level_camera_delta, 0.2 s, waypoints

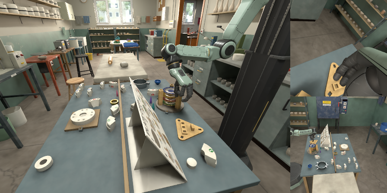R 202 363 656, -6 100 2, 59 5 -81, 38, tips 19 28 149, 31 86 150, 8 84 150, -13 48 79. Base. Camera 501, 0 48 88, 100 1 0

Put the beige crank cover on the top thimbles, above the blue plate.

R513514465501472501489t500506500i500495500m500496500r500500500
